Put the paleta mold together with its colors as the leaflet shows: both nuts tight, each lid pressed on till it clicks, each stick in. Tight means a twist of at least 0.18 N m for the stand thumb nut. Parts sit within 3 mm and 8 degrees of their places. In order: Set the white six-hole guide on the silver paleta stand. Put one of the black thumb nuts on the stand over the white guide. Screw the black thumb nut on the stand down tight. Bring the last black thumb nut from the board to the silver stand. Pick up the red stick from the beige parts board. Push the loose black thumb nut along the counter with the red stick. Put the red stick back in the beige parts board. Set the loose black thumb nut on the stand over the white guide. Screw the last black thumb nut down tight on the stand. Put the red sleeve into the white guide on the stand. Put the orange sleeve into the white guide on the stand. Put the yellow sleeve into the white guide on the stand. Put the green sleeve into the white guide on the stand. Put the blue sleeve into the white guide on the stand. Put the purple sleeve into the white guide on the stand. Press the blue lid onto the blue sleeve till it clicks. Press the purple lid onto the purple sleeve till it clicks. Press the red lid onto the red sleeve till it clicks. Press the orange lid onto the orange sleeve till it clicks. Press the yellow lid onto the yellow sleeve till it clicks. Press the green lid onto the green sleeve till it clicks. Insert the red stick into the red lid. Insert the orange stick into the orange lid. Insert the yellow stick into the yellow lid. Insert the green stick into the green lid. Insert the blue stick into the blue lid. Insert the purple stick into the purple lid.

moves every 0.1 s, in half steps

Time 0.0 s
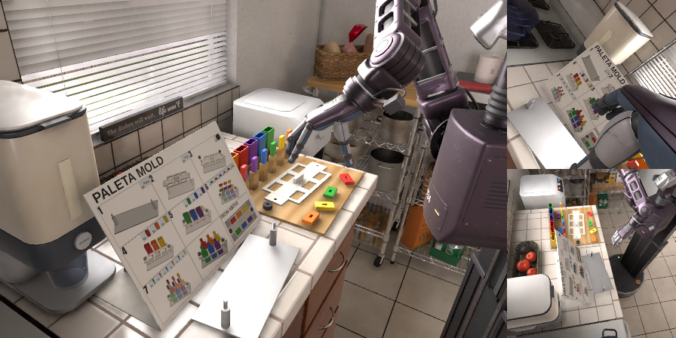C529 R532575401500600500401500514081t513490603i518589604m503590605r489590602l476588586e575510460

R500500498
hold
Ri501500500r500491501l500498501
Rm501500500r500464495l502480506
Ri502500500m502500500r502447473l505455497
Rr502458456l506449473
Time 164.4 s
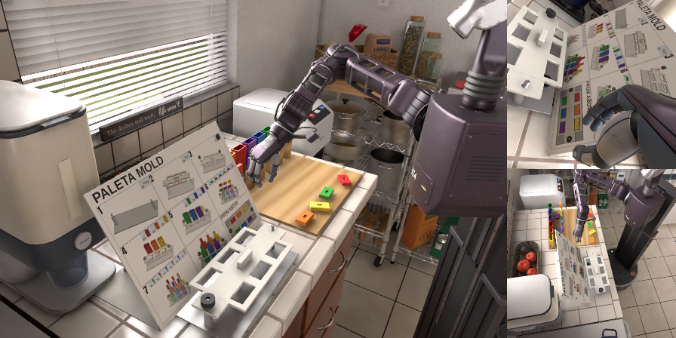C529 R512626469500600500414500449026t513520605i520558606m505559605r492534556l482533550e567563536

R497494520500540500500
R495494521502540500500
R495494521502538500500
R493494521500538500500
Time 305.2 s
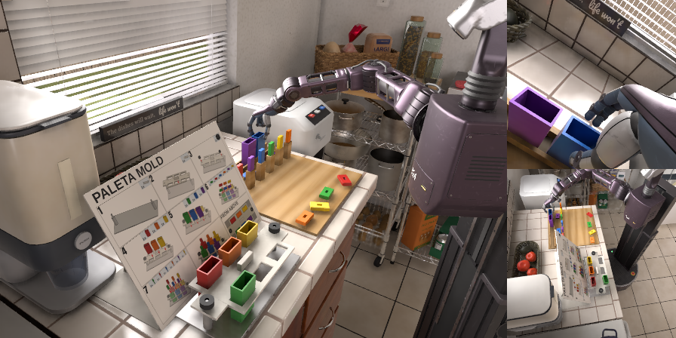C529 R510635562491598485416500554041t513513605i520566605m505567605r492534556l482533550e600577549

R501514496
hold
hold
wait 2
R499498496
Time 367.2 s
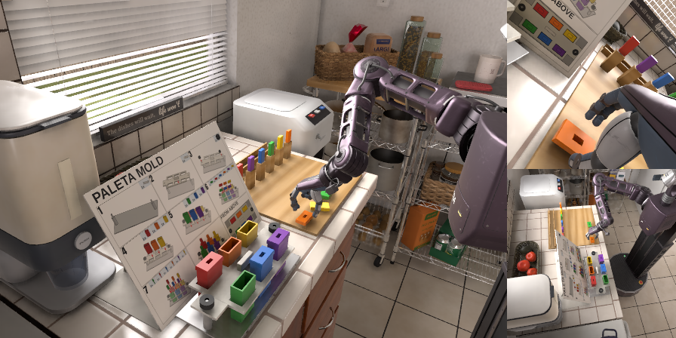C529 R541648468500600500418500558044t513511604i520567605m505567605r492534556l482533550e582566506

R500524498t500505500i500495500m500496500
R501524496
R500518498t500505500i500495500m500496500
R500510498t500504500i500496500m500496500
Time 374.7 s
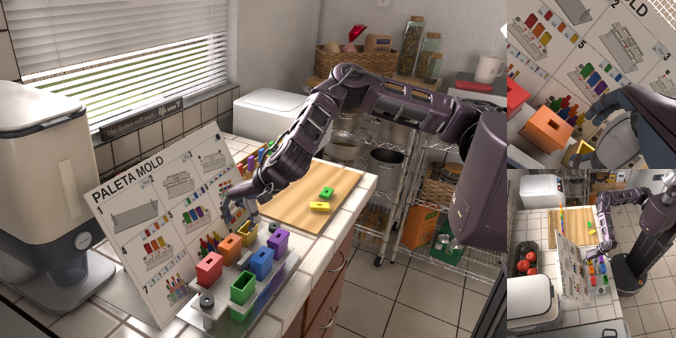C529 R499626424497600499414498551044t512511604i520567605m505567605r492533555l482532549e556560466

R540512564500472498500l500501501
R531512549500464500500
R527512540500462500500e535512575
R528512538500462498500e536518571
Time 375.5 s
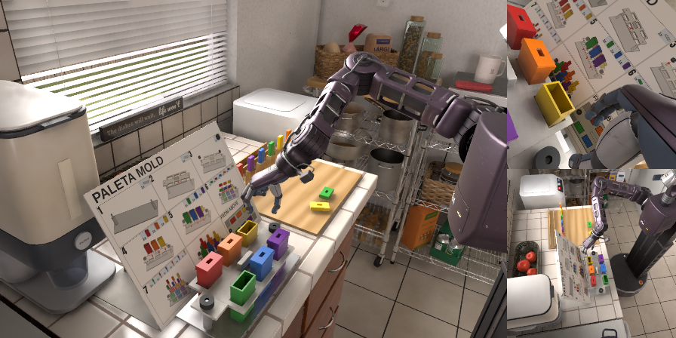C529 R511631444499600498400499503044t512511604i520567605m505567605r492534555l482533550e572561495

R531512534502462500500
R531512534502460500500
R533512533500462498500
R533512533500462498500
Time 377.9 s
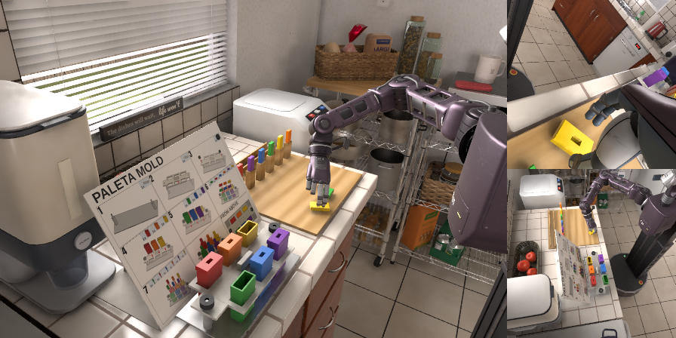C529 R554646482500600499491499400044t512511604i520567605m505567605r492534555l482533550e613580521

hold
hold
hold
R501506496
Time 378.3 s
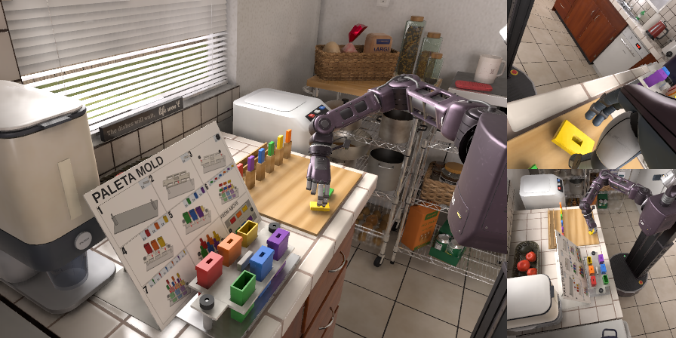C529 R554646482500600500491500400044t512511604i520568605m505567605r492534555l482533550e613580521

R499512496502498500500
R499520496
R499524496t500505500i500495500m500496500e492502498
R500522498
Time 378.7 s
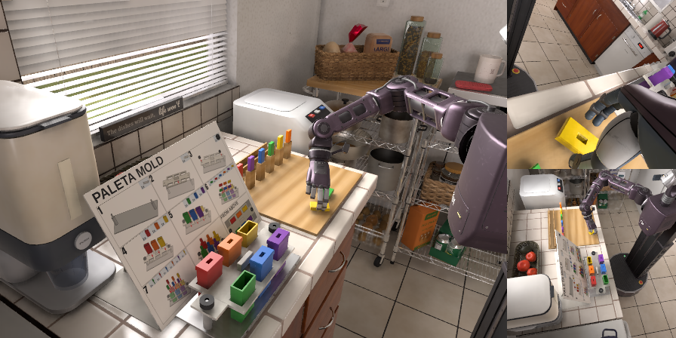C529 R554650481500600500492500400043t513511604i520567605m505567605r492534555l482533550e611581520

R500518498t500505500i500495500m500496500
Rt500504500i500495500m500496500
R500502498t500504500i500495500m500496500
Rt500504500i500495500m500496500
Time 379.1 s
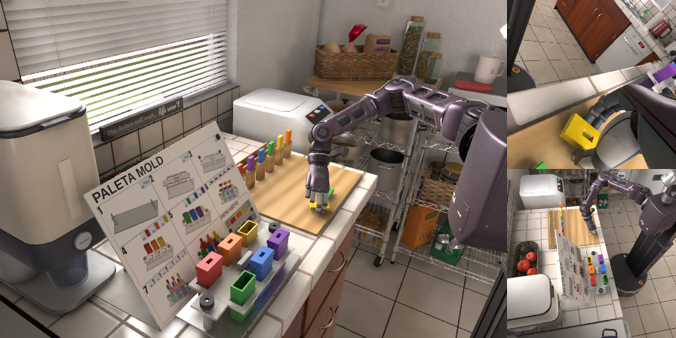C529 R554653482500600500491500400031t513517604i520560605m505561605r492534555l482533550e610581520

Rt500504500i500495500m500496500
Rt500499500i501500500m500496500
Rt501500500i500499500m500501500
Rt501512497i499493498m500496498r500500499l500500499
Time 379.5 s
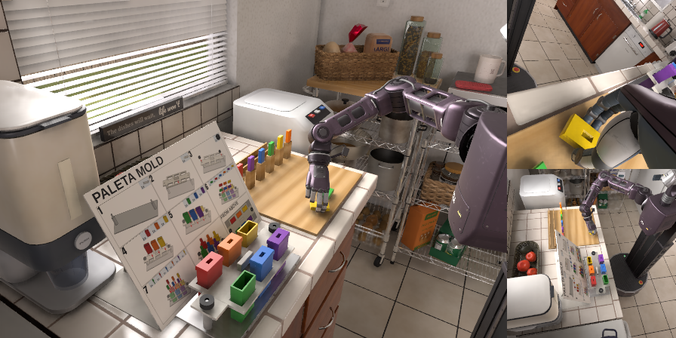C529 R554653482500600500492500400029t513517604i520558606m505558605r492534555l482533550e610581520

Rt502525493i498487497m500491497r500500497l500500498
Rt503531489i498484495m499486495l501500498
R499488496500502500500l501500498
R496468493t503530489i498483494m499486494r500500498l501501498
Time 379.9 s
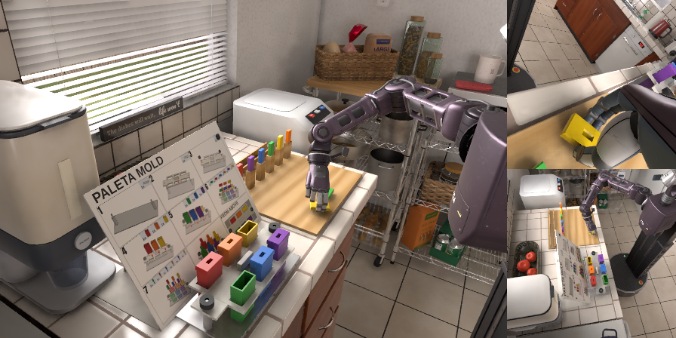C529 R554652481500600500491500400024t513520604i520557606m505557605r492534553l482533548e611581520

R487456484500512500500r500500498
R474458473500526500500r500500498l500500498
R466466463500536500500
R464474462500540500500t503530488m500487495r500500498l500500498
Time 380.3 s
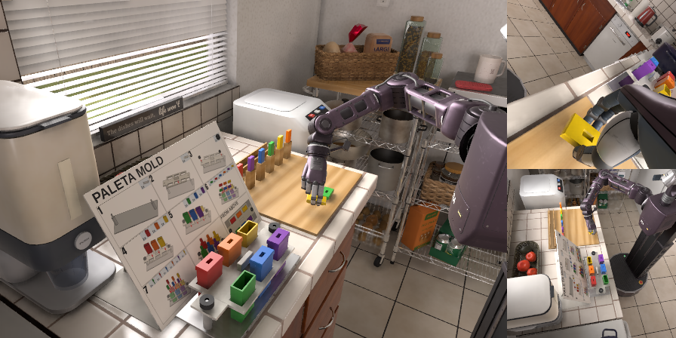C529 R549644477500600501476501403024t513520604i519557605m505557604r492534550l482533545e610578520

R468480465500540500500
R468480465500540502500
R468480463500540502500r500501498l500501499e481474493
R468482463500540500500
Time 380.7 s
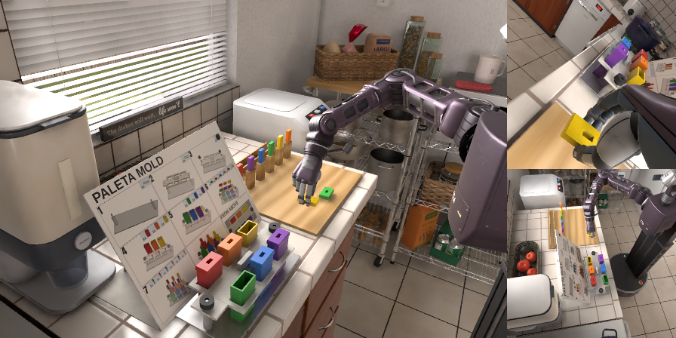C529 R542640470500600500449500414024t512520604i519557605m505557604r492534549l482534544e607574519

R468482463500540500500
R468482465500540500500
R468482465500540502500
R468482463500542502500
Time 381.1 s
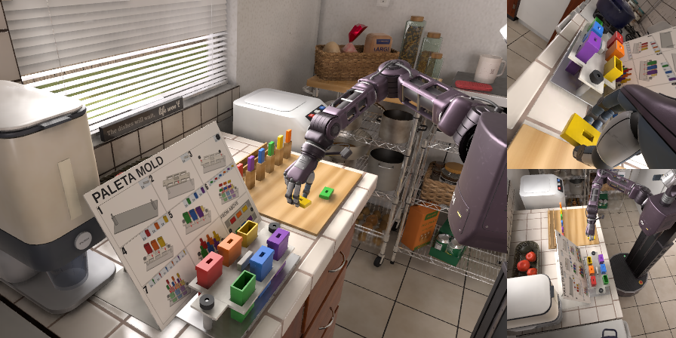C529 R535637463500600501427501431024t512520604i519557605m505557604r492535548l482535543e601569517

R468482463498542500500
R468482463498542500500
R468482465500540500500
R468482465500540500500r499501499l500501499
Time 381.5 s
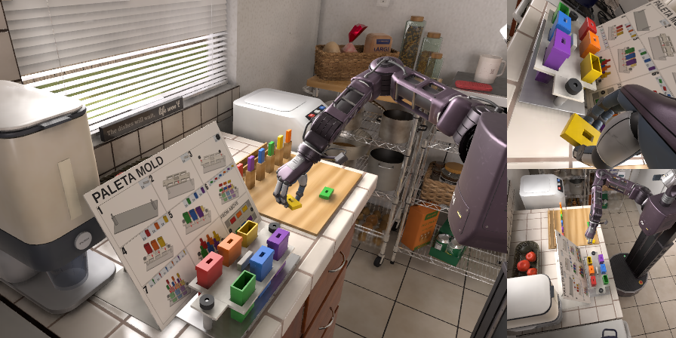C529 R528633457500600500411500455024t512520604i519557605m505557604r492535548l482535543e593567513

R468482465500540500500
R468482463500542502500
R468482463500542502500
R468480463500540500500
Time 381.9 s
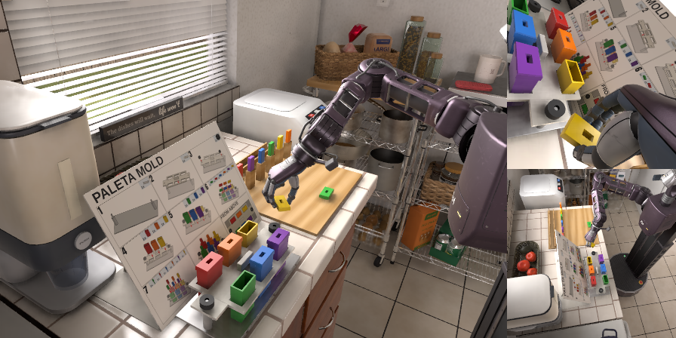C529 R521630450500600500402500482024t512520604i519557605m505557604r491536547l482536543e583567507

R469482466500540500500e450486454
R469482466502540500500
R468484463502540500500
R468484463500540500500e452484443
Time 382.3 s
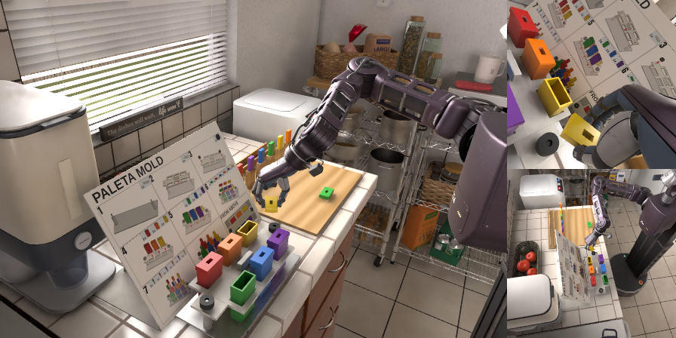C529 R515626443500600500401500511024t512520604i519557605m505557604r491536547l482536543e573564497

R468486463500540500500e454474435
R468488463502540500500e457458423
R465492460502540500500e459460416
R463496460502538500500e462470412
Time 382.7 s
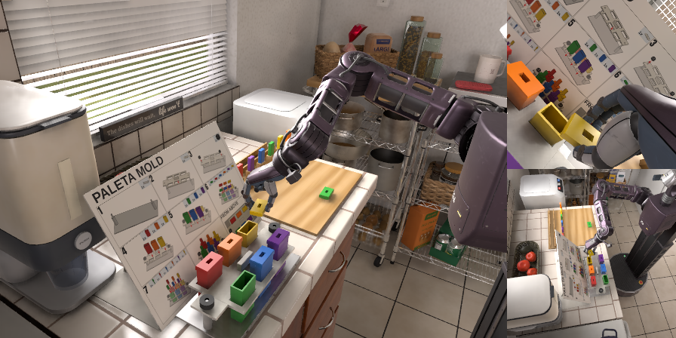C529 R507624436501600500408501539024t512520604i519557605m505557604r491536547l482536543e563557481

R468506465500530500500e469488426
R478520474500520502500e478506449
R488522483
hold
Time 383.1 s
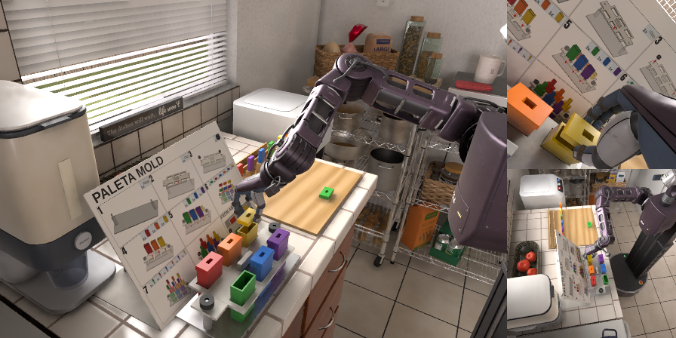C529 R502627430500600500415500553024t512520604i519557605m505557604r491536547l482536543e558557470

hold
hold
hold
Rt502530488
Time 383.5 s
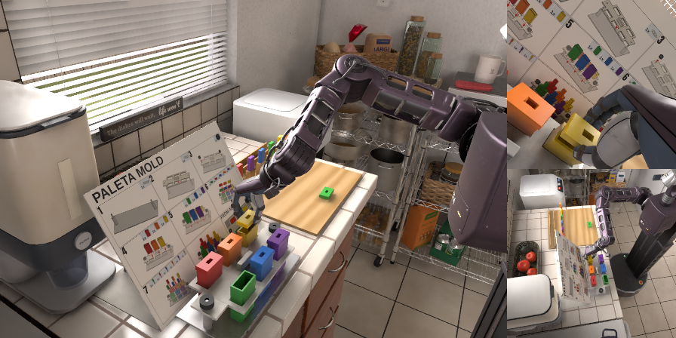C529 R502628430500600500415500552024t512520604i519557605m505557604r491536547l482536543e558557470

R500502498
R500508498500500502500
R502512499
R502512499500500502500
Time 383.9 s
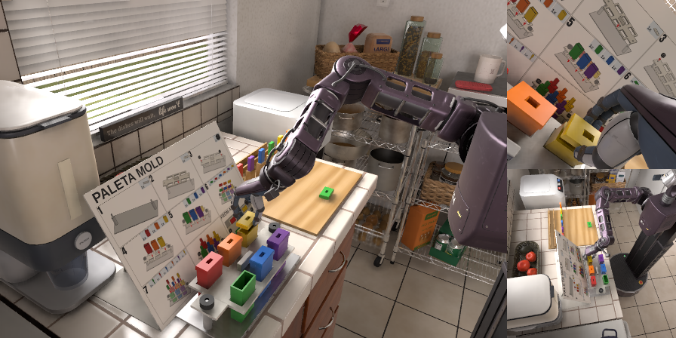C529 R502629430499600500415500552024t511520604i519557605m505558605r491536547l482536543e558558470

R502514499
R502516499
R500516498
R500514498
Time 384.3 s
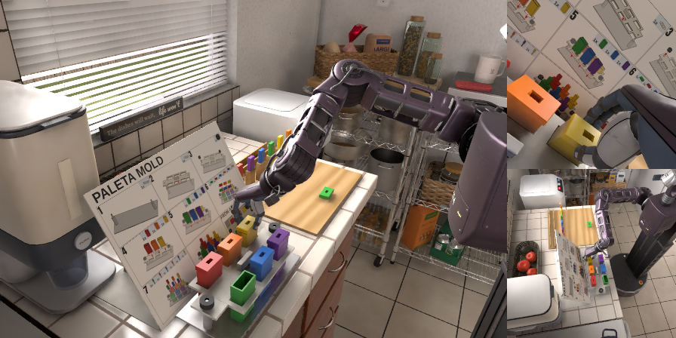C529 R502632430499600500415499552024t511520604i519557605m505558605r491536547l482536543e557561470

R502510499
R502510499
hold
hold
R500516498
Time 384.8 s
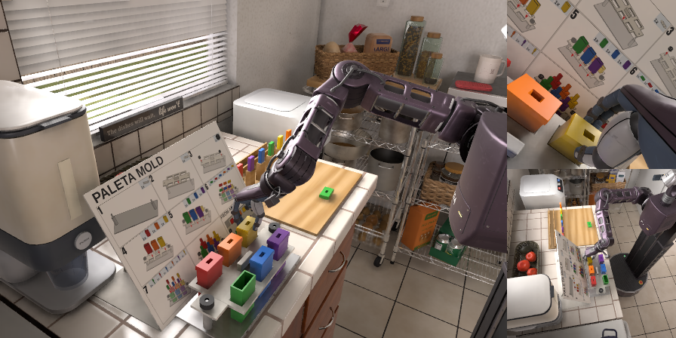C529 R502633430498600499415499552024t511520604i519556605m505558605r491536547l482536543e557561470

R500520498
R502524499
R500526498t505530489
hold
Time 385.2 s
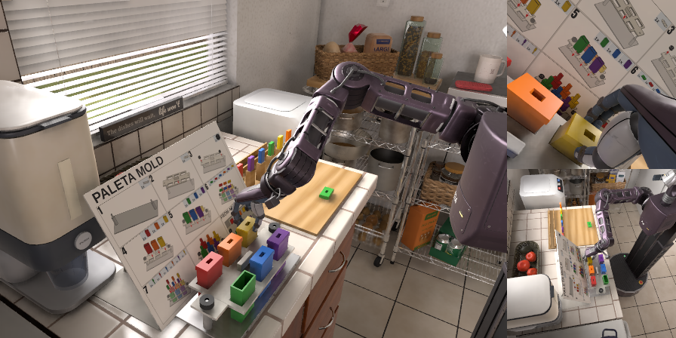C529 R502633430498600499415498552024t511520604i519556605m505557604r491536547l482536543e557562470

hold
R502512499
R502504499t503523493i499488497m500490497
R500502498t501508498i500496499m500496499
Rt500499500i500501500m500501500
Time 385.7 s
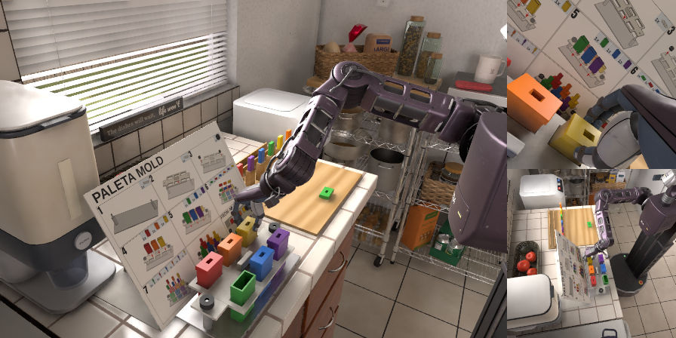C529 R502633430499600500415499552025t511520604i520557605m506558604r491536547l482536543e557561470

Rt500497500i500503500m500503500
Rt500496500i499505500m500505500
Rt501492500i500509500m500510500r500500503l500499503
Rt501494500i500507500m500506501r500499503l501498504
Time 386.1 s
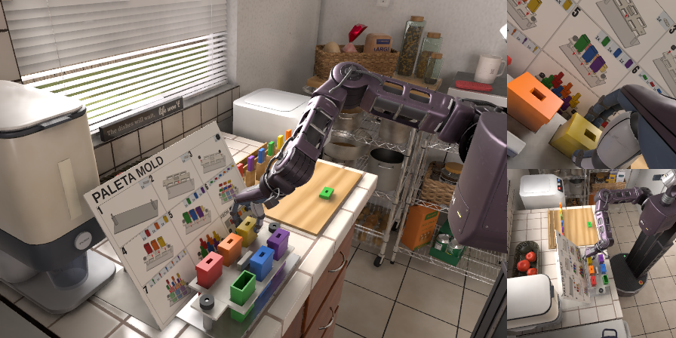C529 R502633430499600500415499552036t511515604i519562605m505564604r491536547l482535543e557562470

Rt501497500m500502501r500498506l501498505
R502496499t501500500i500501500r500500503l500500503
R502478500r500500503l500500502
R507460506t500499500i500501500m500502500l500500501e510470509
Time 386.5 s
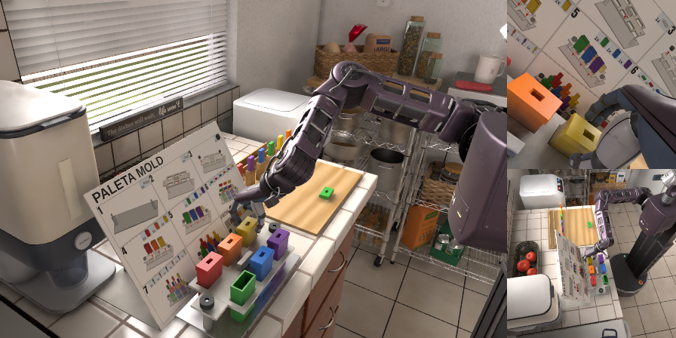C529 R502632430499600500415499552042t513512604i520566605m505566605r491535553l482534548e558561470

R525458525498500501500t500499500m500502500r500500502l500500501e522458528
R546470547495500503500l500500501e537446549
R563490569493500502500e548462572
R570510582493498502500r500499501e556488590
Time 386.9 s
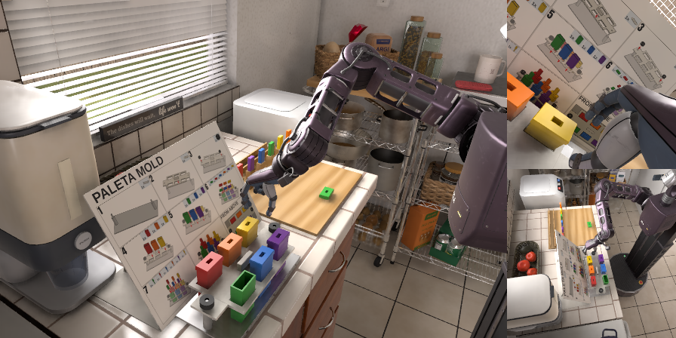C529 R510626439497600497415499552044t512511604i520567605m506568605r491535554l482534549e564552480

R573522586493498504500e563514602
R575526587493498504500e571526602
R574528583493498504500e579530596
R575530581493498504500
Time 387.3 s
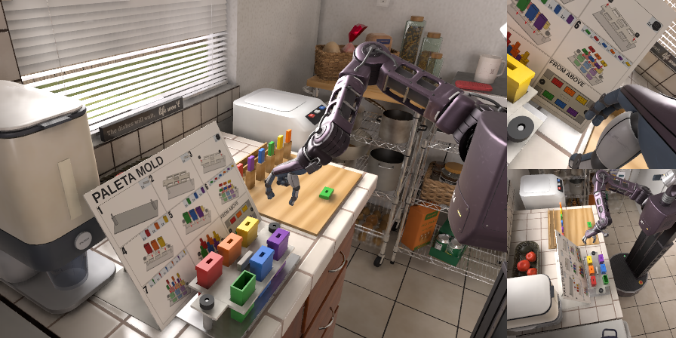C529 R525631457494599491414499551044t512511604i520567605m506568605r491534555l482534549e579556501

R575530581491498502500e607556591
R575530581491498502500e627576587
R574528583493498504500e646586576
R574528584493498504500e657572558
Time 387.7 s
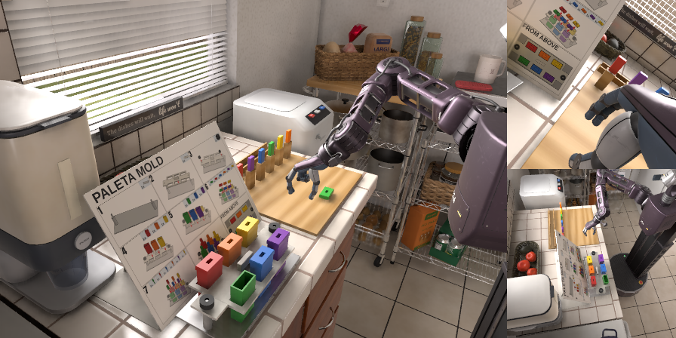C529 R540637474491598485413500549044t512511604i520567605m506568605r491534555l482534549e604570518

R574528584493498504500e658556535
R572530584493500504500e655540514
R570528582493500504500
R565526576493500502500
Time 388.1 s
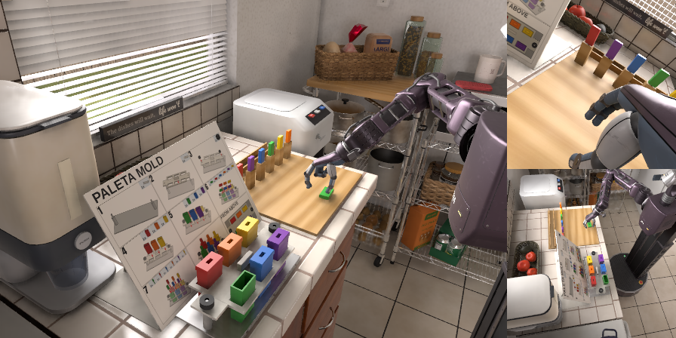C529 R555643491488597479413500549044t512511604i520567605m505568605r491534555l482534549e636579522

R550520556
R532514537
R514506518500500500500
hold
